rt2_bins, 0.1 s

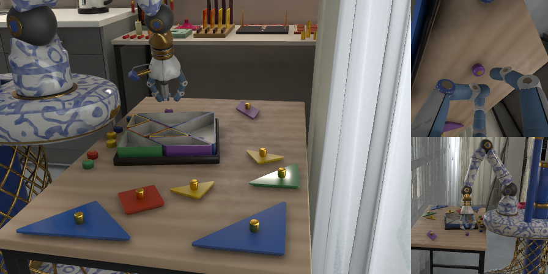R 335 163 47, -7 32 -95, -19 93 32, 25, tips 0 8 129, 23 13 147, -23 14 146. Base. Camera 679 -902 409, -20 90 -40, 98 20 -3

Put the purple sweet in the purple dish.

0 128 128 128 128 128 128 192 128 131 125 128 128 128 128 128 128 128 128 128
